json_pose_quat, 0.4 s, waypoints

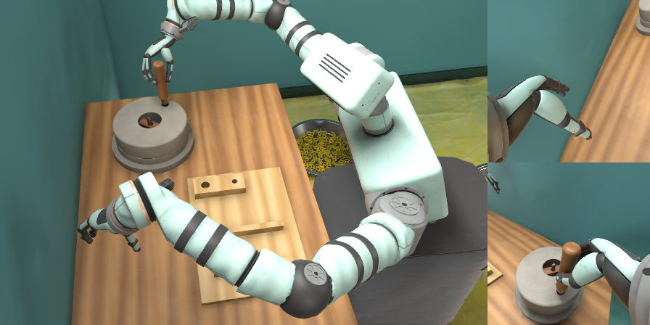R 622 -288 179, -11 56 -82, 97 23 3, 20, tips 13 24 104, 18 55 105, 3 57 105. L 698 236 210, 0 0 -100, -93 37 0, 80, tips 13 7 104, 18 -86 105, 3 -86 105. Base. Camera 501 785 1012, -6 -67 -74, -100 9 0
{"right": {"position": [0.622, -0.288, 0.179], "rotation": [0.225, -0.586, -0.753, -0.197], "gripper": 0.020, "thumb": [0.013, 0.024, 0.104], "index": [0.018, 0.055, 0.105], "middle": [0.003, 0.057, 0.105]}, "left": {"position": [0.698, 0.236, 0.210], "rotation": [0.002, -0.560, 0.829, 0.000], "gripper": 0.080, "thumb": [0.013, 0.007, 0.104], "index": [0.018, -0.086, 0.105], "middle": [0.003, -0.086, 0.105]}, "base": [0.000, 0.000, 0.000]}

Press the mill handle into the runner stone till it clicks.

{"right": {"position": [0.621, -0.287, 0.170], "rotation": [0.215, -0.587, -0.756, -0.193], "gripper": 0.006, "thumb": [0.016, 0.048, 0.094], "index": [0.017, 0.038, 0.099], "middle": [0.004, 0.047, 0.102]}, "left": {"position": [0.698, 0.235, 0.210], "thumb": [0.013, 0.007, 0.105]}}
